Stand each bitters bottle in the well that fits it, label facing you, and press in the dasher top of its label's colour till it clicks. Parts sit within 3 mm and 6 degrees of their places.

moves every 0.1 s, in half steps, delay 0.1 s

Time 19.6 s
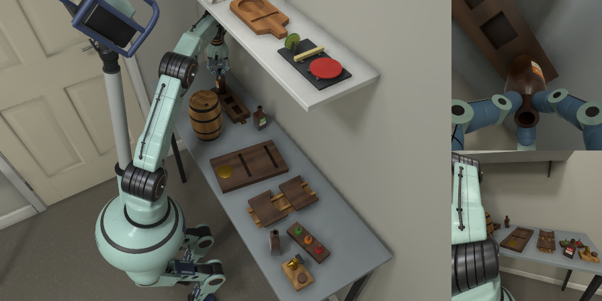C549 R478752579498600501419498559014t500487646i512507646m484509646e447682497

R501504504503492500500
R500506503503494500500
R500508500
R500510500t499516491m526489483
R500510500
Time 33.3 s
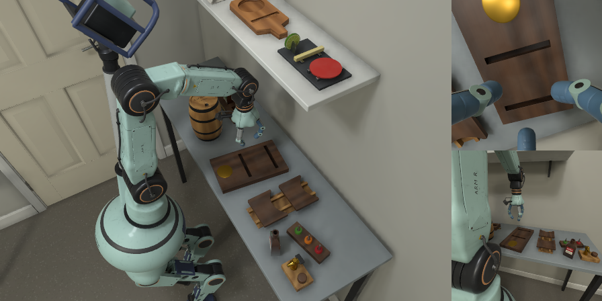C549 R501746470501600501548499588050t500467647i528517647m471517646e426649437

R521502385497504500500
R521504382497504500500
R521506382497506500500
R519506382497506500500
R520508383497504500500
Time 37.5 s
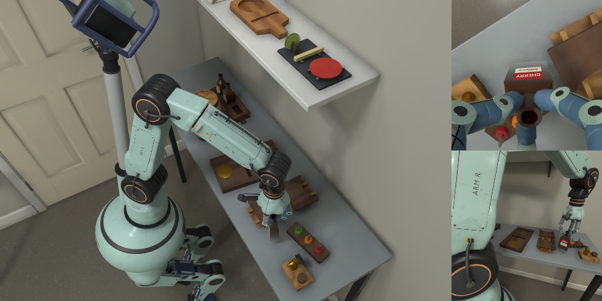C549 R513750402500600499554500584015t500488646i514508647m485509646e440652434

R483470617501490501500
R484476621501490501500
R483482622503490500500
R481486621503490500500
R483492622503488500500
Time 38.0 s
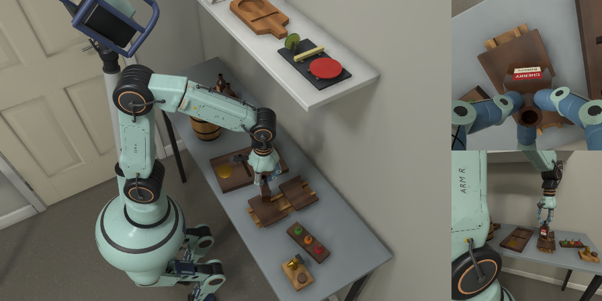C549 R509744435500600499546501589014t500488646i514508647m485509646e427649438

R483494622501488501500
R483496622501490501500
R483500622504490502500
R481502624504490502500
R481504621503490500500
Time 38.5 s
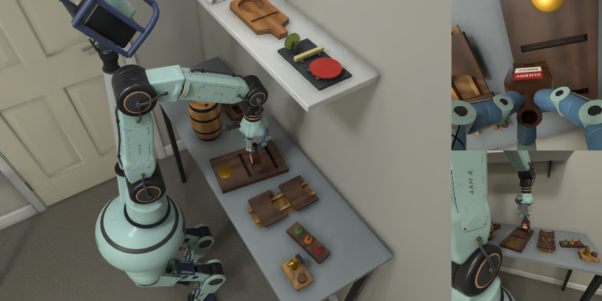C549 R504743468500600499537501593014t500488646i514508647m485509646e429649438

R483506622503490500500
R483506625503490500500
R483508625501490501500
R483510622501490501500
R484512624503490500500
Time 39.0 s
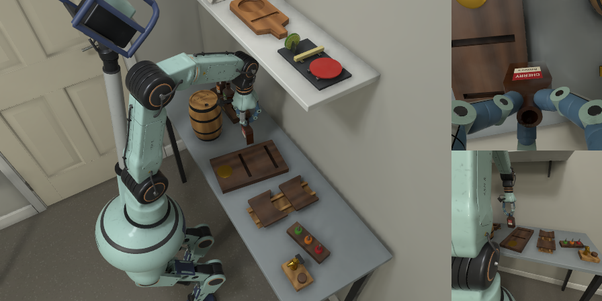C549 R500745502500600498528502596014t500488646i514508647m485509646e439653447

R481512624504490502500
R481514624503488500500
R484516621503488500500
R483518620503490500500
R483520611501492501500
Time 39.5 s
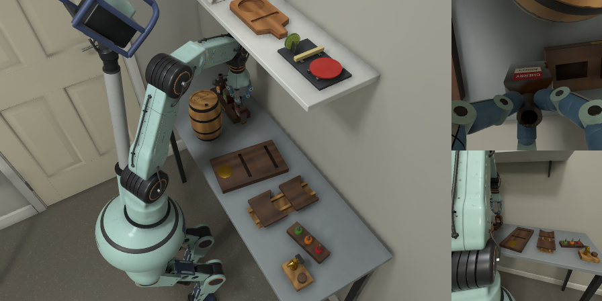C549 R495749535500600499519501598014t500488646i514508647m485509646e448661466

R488518584501494501500
R494514558503494500500
R496506528
hold
hold
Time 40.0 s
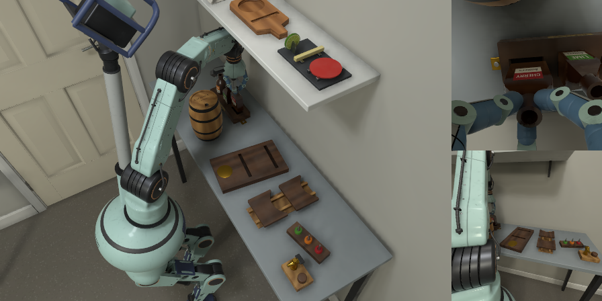C549 R493752548500600500515500599014t500488646i514508647m485509646e450667476

hold
hold
R500500500t501518490i476484482m522489486
R500502497499500501500
R502504496
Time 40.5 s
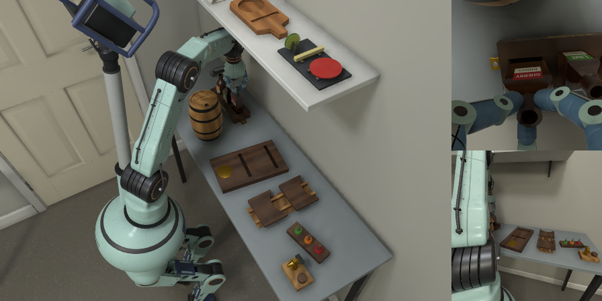C549 R493753548499600500515501599014t500487646i514508647m485509646e451667476

R500506497499502501500
R500506497
R500508500499500501500
R500510500
R500512500
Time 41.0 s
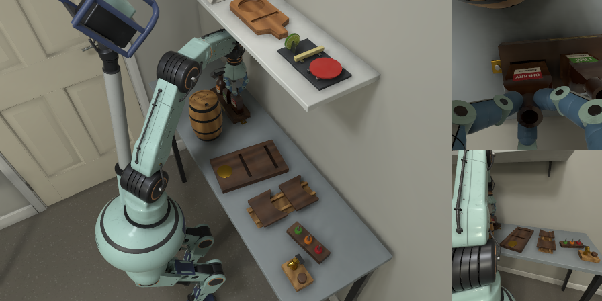C549 R493754548498600499515502599014t500487646i515508646m486509645e451668477

R500498500t501518490m520489488
hold
hold
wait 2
R501500499
hold
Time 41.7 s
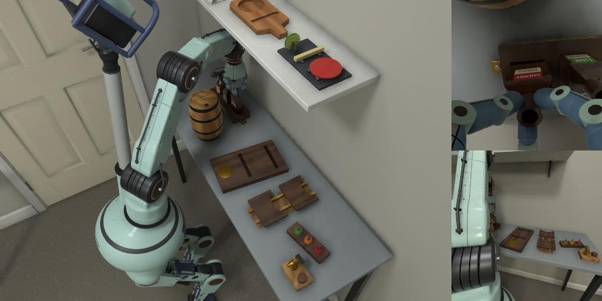C549 R493754548498600498515502599014t500487646i515508646m486509645e451668477

R501498499
R500496500
R500494500
R499492499t501518490i475485482m520488488
Rt501518490
R500496500t501518490
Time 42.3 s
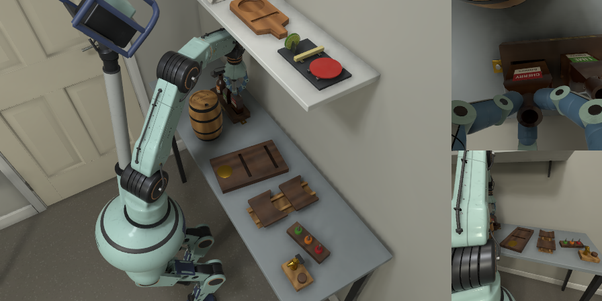C549 R493753547498600498515502599014t500487646i514508646m486509645e451667476

Rt501518490
Rt501518490
Rt502518490
R500502500500502500500t502518490
R500504500499504501500t502518490
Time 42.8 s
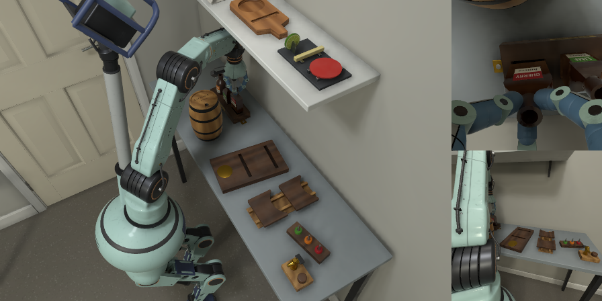C549 R493753548498600498516502599014t500487646i514508646m486509645e451668476

R500506500499504501500t502518491
R500508500t502518491m520488488
R500510500t502518490
R500510500t502518490
R500510500t502518490
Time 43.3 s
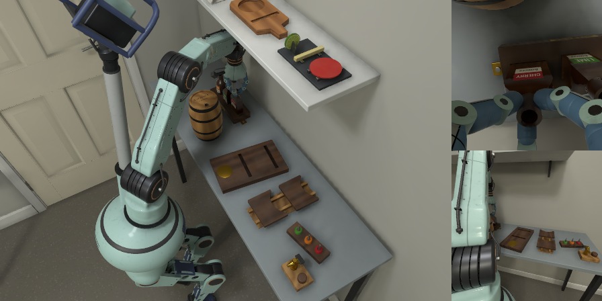C549 R493756548497600498518503598015t500487647i514508646m486509646e452668477

R500508500t502518490i474484481
R500508500t502518490
R500508500t502518490
R501510499t502518490m519489488
R501510499t502518490
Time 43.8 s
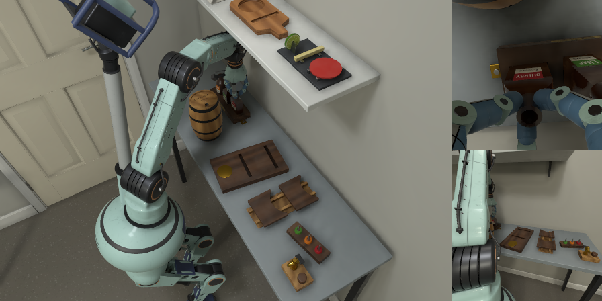C549 R493759548497600498518503598014t500487647i514508646m485509646e452669478

R500508500t502518490
R500508500t502518489
R500506500t502518489i475485481
Rt502518490
Rt502518490
Rt502518491
R500498500t502518491
Rt502518491
Rt502518490
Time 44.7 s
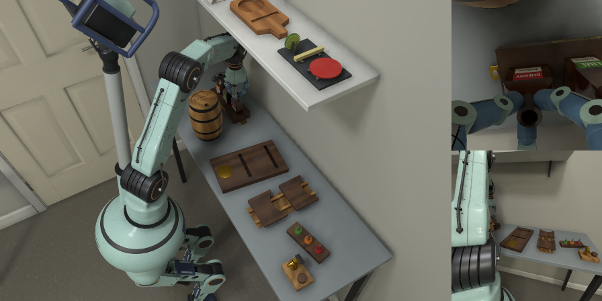C549 R493760548497600498518503598014t500487647i514508646m485509645e452669478

R500500500t502518490
R500502500t502517491i477486484m517490490
Rt501508496i489493494m508495496
Rt500499500i501500500m499500500
Rt500497500i502501500m498501500
Rt500496500i503502500m496502500
Rt500484499i510506499m488506500
Rt500481500i516509500m484509501
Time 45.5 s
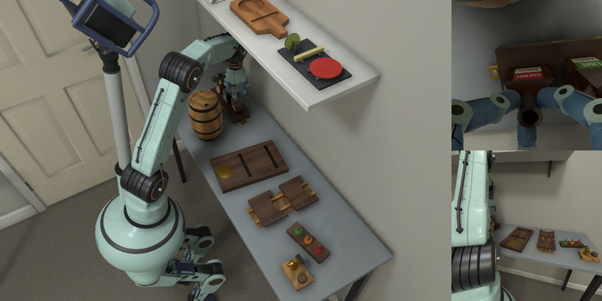C549 R493760548497600498518503598027t500480647i519511646m480511646e452669478

Rt500486500i511506500m490506501
Ri505503500m497502500
hold
hold
R500486500
R500470497
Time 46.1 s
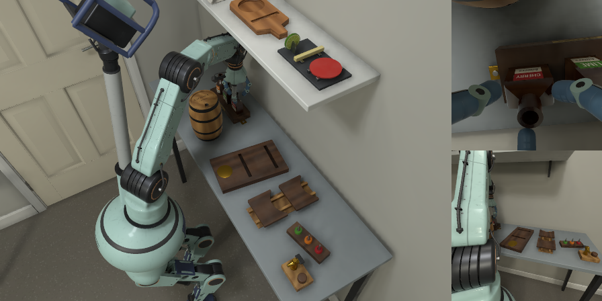C549 R493760548497600498518503598051t500466647i529517646m471517646e452669478

R504464480
R509466456500498500500
R516474426500494500500
R522482403501492499500
R527488388501494499500
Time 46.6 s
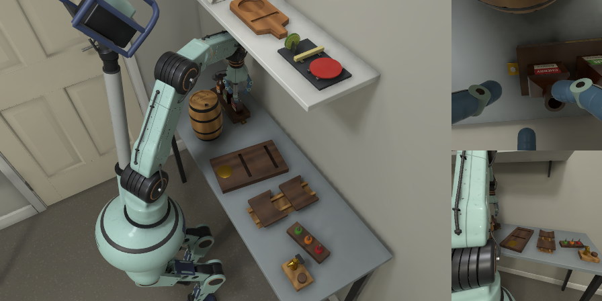C549 R496752536498600498515502599051t500466647i529517646m471517646e449662466

R528494386500494500500
R530498385499494501500
R531500387497494500500
R534502384499494499500
R535504385499494499500
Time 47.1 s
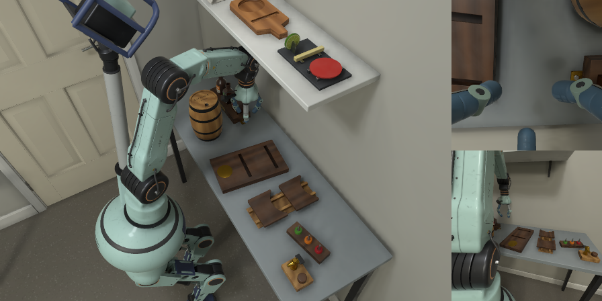C549 R504750504498600499509501600051t500466647i529517646m471517646e444655450

R537504387499494499500
R538506388499494499500
R535506388499494499500
R538508385499494499500
R538508388497494500500
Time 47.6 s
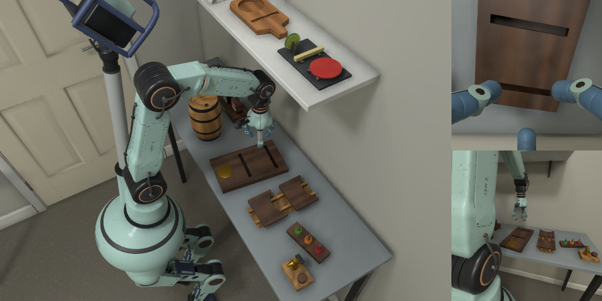C549 R513752473499600500503500600051t500466647i529517646m471517646e441653442

R538510385497494500500
R540512387499494499500
R540512387499494499500
R540514390499494499500
R541516388497494497500
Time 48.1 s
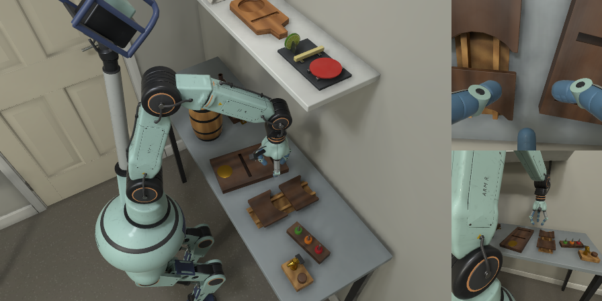C549 R523755441499600501497499600051t500466647i529517646m471517646e447654438

R541518388497494497500
R542520390497494500500
R544524388497494500500
R542528393499494499500
R541532400499496499500
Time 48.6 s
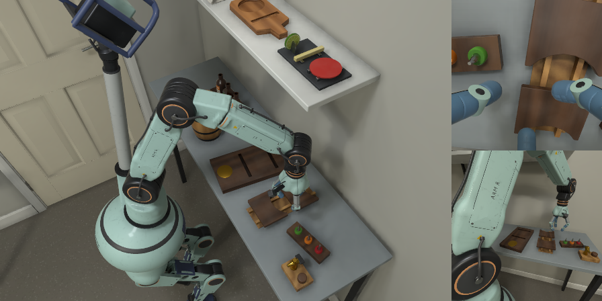C549 R534760411499600500491500600051t500466647i529517646m471517646e460661429

R542536404499496499500
R535532424499496499500
R525526447499496499500
R512514472
R505506490
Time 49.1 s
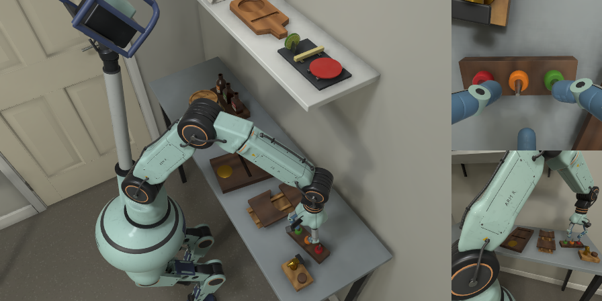C549 R542768390499600501488499599051t500466647i529517646m471517646e470668421

hold
hold
R501514501t500503500i499499500m501499500
R501530501t500505500i496498500m504498500
R503544500t500505500
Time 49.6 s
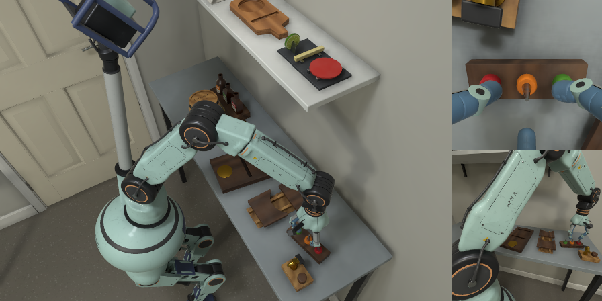C549 R543770390500600500488500599049t500468647i529516646m472516646e471669420

R503548500t500505500m504498500
R501540501t500505500i497498500m504498500
R499526501t500505500i497498500
R499514501t500505500i497498500m503498500
Rt500505500i497498500m503498500
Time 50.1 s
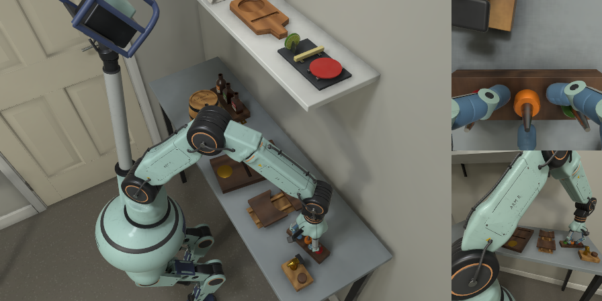C549 R543780390500600500488500599036t500476647i524514646m477513646e475672419

Rt500505500i497498500m503498500
Rt500505500i497498500m503498500
Rt500505500i497498500m504498500
Rt500505500i497498501
Rt500500499i496498500m501499500
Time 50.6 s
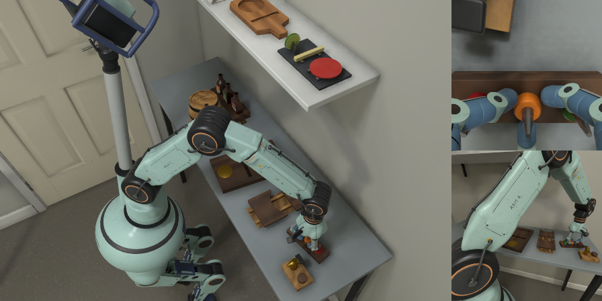C549 R543781390500600500488500599024t500483647i519511646m481511647e475672420

Rt500499499i496498500m499500500
Ri495498500
Rt500501500i499500500m502499500
Rt500508497i491495495m511494495
Rt500514493i484491490m518489490
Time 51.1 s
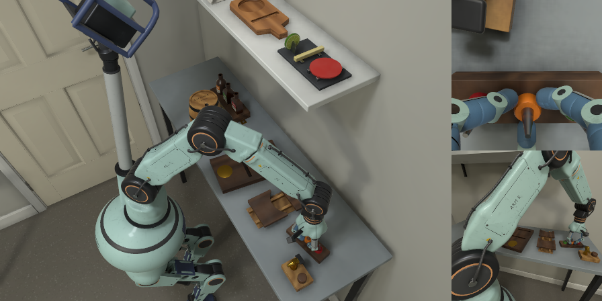C549 R543781390500600500488500599022t500483646i516509647m481511647e475672420

R500496500t500514493i483491490m518490490
R500478500m517490491
R499456501
R494438514i483491490m518489490
R489428532t500513494
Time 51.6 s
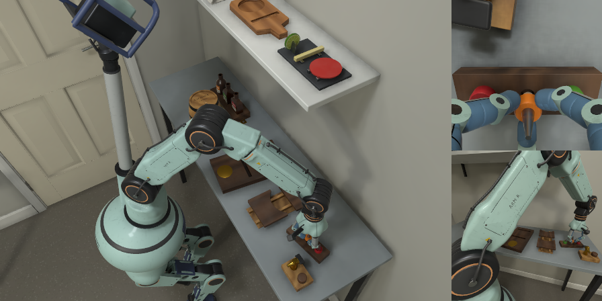C549 R543774390500600500488500599019t500485646i515508646m483510646e471669421

R478438561t500514493i482490489m519489489
R468454589t500515492i481490488m520488488
R462470603t500517491i479489487m522487487
R459480609i478488486m523487486
R459486612
